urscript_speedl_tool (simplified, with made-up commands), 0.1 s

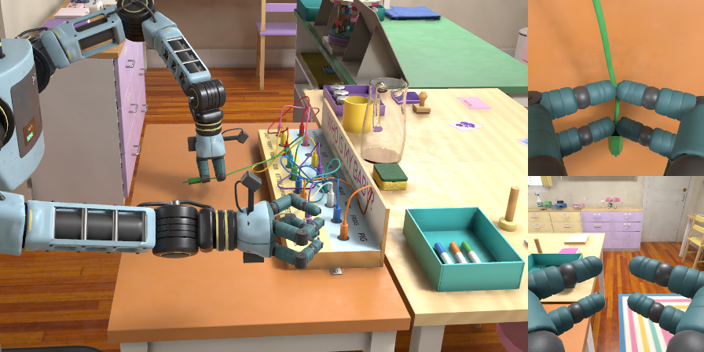R 102 471 837, 100 0 9, 9 -1 -100, 19, tips 19 -18 109, 19 18 109, -19 18 109, -19 -18 109. L -109 673 1396, 4 100 1, 21 1 -98, 0, tips 19 7 109, 19 -7 109, -19 -8 108, -19 8 108. Base. Camera 696, 1 42 91, 100 -2 0

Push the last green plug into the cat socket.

right: speedl(in_tool([0.000, 0.000, 0.000, 0.00, 0.00, 0.00]), a=5)
right: rq_move(212)
right: set_thumb([0.000, 0.000, 0.000])
right: set_index([0.000, 0.000, 0.000])
right: set_middle([0.000, 0.000, 0.000])
right: set_ring([0.000, 0.000, 0.000])
left: speedl(in_tool([0.030, -0.005, -0.173, -0.34, 0.23, 0.18]), a=5)
left: rq_move(254)
left: set_thumb([0.000, 0.000, 0.000])
left: set_index([0.000, 0.010, -0.006])
left: set_middle([0.000, 0.000, 0.000])
left: set_ring([0.000, 0.000, 0.000])
set_base([0.000, 0.000, 0.00])
